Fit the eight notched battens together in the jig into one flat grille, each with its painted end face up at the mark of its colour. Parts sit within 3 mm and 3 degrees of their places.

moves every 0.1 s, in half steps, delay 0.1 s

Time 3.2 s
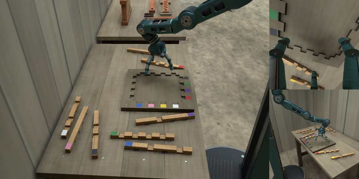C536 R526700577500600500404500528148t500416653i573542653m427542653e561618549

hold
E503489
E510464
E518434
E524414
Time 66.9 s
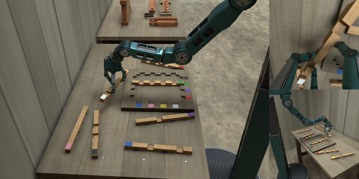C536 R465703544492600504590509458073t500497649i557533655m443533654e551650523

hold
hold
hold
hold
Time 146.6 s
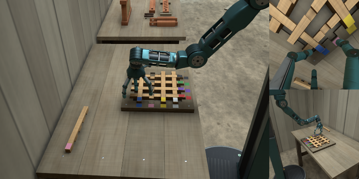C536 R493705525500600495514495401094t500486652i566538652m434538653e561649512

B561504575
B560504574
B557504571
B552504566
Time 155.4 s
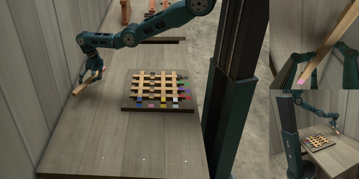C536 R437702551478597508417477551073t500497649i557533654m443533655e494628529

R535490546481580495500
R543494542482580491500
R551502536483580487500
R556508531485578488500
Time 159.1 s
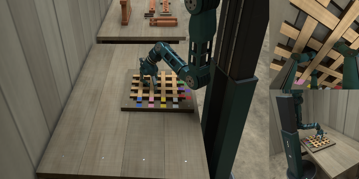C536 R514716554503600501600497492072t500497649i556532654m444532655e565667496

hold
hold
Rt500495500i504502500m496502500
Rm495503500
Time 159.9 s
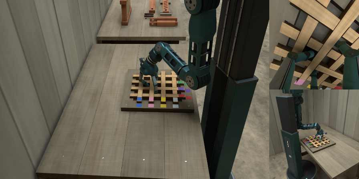C536 R514717554502600501600498492084t500490648i561535654m438536654e565667496

hold
Rt500499502
hold
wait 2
R500488500
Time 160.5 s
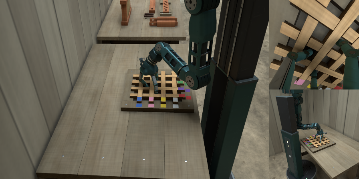C536 R514717554502600500600498492094t500486652i566538653m434538653e565667496

R500474500
R501460498
R501452496
R506456493
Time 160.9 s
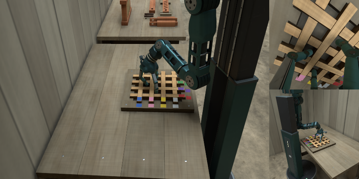C536 R514712553502600501600498492094t500486652i566538653m434538653e564667496

R511462488
R517458482
R521448476
R521436476
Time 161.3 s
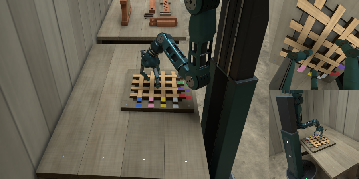C536 R516702551502600501600499492094t500486652i566538653m434538653e565667496

R518432480
R514446487
R508466492
R503484497
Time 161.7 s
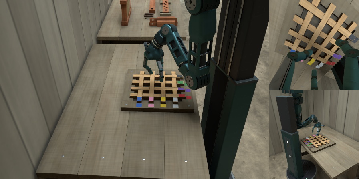C536 R520689547501600501600499492094t500486652i566538653m434538653e564667496

hold
hold
hold
hold
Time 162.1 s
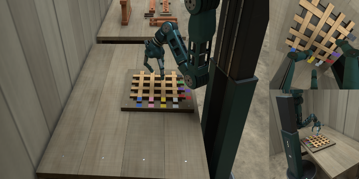C536 R521687546502600501600498492094t500486652i566538653m434538653e564667497

hold
hold
hold
hold
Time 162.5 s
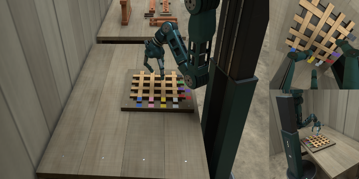C536 R521687546502600500600498492094t500486652i566538653m434538653e564667497

hold
hold
hold
hold
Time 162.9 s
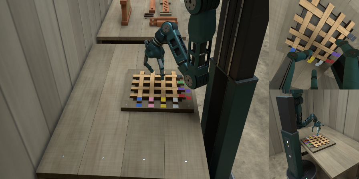C536 R521687546502600500600498492094t500486652i566538653m434538653e564667497

done
